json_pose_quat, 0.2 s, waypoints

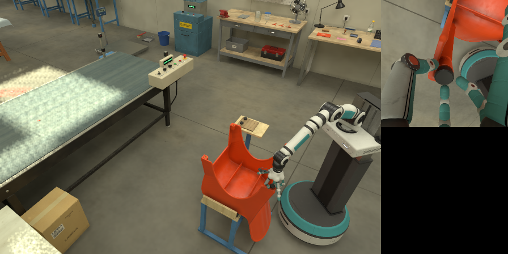R 710 202 490, -1 0 -100, -99 -11 1, 42, tips 0 -29 146, 112 -36 129, 17 24 146, -17 23 147, -113 -37 129. Base. Camera 1503 1125 1840, -20 -76 -62, -97 25 0
{"arm": {"position": [0.710, 0.202, 0.490], "rotation": [0.001, 0.745, -0.667, -0.002], "gripper": 0.042, "thumb": [0.000, -0.029, 0.146], "index": [0.112, -0.036, 0.129], "middle": [0.017, 0.024, 0.146], "ring": [-0.017, 0.023, 0.147], "little": [-0.113, -0.037, 0.129]}, "base": [0.000, 0.000, 0.000]}

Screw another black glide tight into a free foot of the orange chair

{"arm": {"rotation": [0.002, 0.745, -0.667, -0.002], "gripper": 0.034, "thumb": [0.000, -0.025, 0.146], "index": [0.112, -0.037, 0.129], "middle": [0.014, 0.020, 0.146], "ring": [-0.014, 0.019, 0.147], "little": [-0.112, -0.036, 0.130]}}
